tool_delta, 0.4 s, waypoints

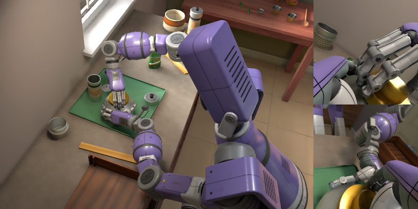R -85 1061 980, -1 100 0, 27 0 -96, 88, tips 15 -5 124, 21 98 125, 4 98 126, -12 97 122. L -88 1107 965, -14 37 92, 99 0 16, 96, tips 16 27 114, 21 -114 119, 5 -117 119, -13 -114 118. Base. Camera 1166, 6 75 66, 100 -8 0

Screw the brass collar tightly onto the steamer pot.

R500500502500500501482t503551496i500474501m500490500r500498500 L500500501501499500500t499500500i500503501m499504501r500502501 B500500500
